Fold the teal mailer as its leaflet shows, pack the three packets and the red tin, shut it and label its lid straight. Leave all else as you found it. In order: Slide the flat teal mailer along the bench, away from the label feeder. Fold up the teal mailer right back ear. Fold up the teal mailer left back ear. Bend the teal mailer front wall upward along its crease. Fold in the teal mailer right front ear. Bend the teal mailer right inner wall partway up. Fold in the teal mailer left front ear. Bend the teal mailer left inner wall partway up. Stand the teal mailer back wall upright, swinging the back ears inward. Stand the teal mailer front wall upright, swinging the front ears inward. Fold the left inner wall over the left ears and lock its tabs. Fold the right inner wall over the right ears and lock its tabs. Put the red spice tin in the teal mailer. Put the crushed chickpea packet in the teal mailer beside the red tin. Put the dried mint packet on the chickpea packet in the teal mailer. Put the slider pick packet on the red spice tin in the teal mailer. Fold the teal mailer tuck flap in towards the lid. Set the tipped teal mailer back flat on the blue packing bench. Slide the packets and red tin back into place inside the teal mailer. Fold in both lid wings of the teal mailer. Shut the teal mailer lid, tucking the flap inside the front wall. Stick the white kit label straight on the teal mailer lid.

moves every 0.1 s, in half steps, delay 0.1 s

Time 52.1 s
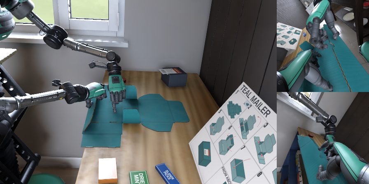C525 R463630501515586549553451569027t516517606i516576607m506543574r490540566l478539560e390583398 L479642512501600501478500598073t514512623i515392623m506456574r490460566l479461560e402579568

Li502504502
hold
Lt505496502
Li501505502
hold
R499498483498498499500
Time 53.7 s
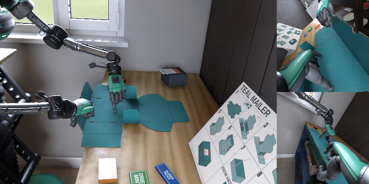C525 R453635469500592540554467577027t515518606i516576607m506543574r490540566l478539560e382570379 L479642512501600500478500598072t515512623i516394623m506456574r490460566l479461560e402579568

R552478522498480499500 Li501512503
R547478537499478498500 Li501512503
R538478553499480498500 Li500512503
R521480563501478498500e552504543
R498480568502476499500e542504540
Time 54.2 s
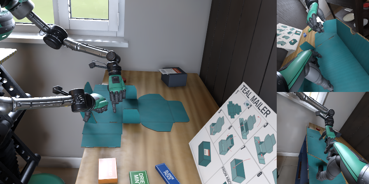C525 R464630475493593537542469585027t516517607i516576607m506543574r490540566l478539560e394573388 L479642511501600499478501598071t516513623i516397624m506456574r490460566l479461560e402579568

R477482568502472499500
R460490563500472500500 Lt504494502
R450500554500472500500
R447510544498472501500
R448518532496472501500
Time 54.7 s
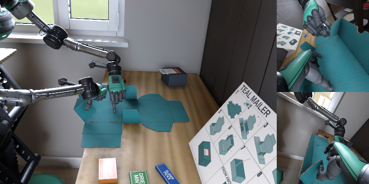C525 R457627491485592535520468593027t516517606i516576607m506543574r490540566l478539560e402575397 L479642511501600499478501598071t516513623i515398625m506456574r490460566l479461560e402579568

R453520523496474501500 Lt503494502
R464518514498480501500
R482510505498488501500
R501498496501500498500
R517480486504512495500
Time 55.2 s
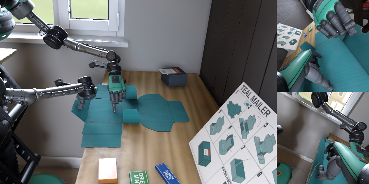C525 R447631496478593529501471596027t516518606i516576607m506543574r490540566l478539560e403576401 L479642511501600499478501598070t515512623i515398625m506456574r490460566l479461560e402579568

R523470478509520492500
R527466475509524490500
R519464472510524488500t501499500
R507460464510524488500e463482445 Li501511502
R498456458512524487500e454476438
